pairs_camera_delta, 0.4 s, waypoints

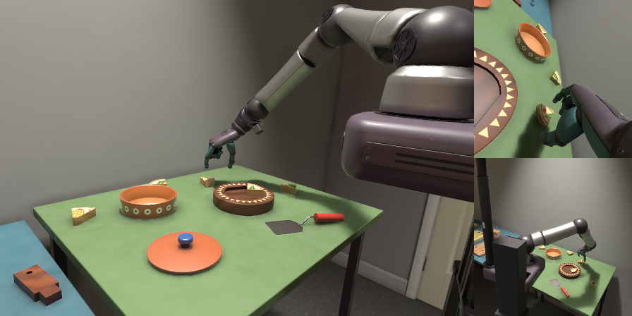R -64 24 1034, -15 90 42, -95 -1 -31, 46, tips 15 5 125, 15 88 126, 6 44 74, -10 41 65, -21 39 59. Base. Camera 354, 7 -97 -24

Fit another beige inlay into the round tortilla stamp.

position x=-37 y=+18 z=+42 rotation rx=+0.4 ry=-5.0 rz=-1.1 grip=-1 thumb thumb_x=+0 thumb_y=+0 thumb_z=+0 index index_x=+0 index_y=+0 index_z=+0 middle middle_x=+0 middle_y=+0 middle_z=+0 ring ring_x=+0 ring_y=-1 ring_z=+0 little little_x=+1 little_y=+0 little_z=+0
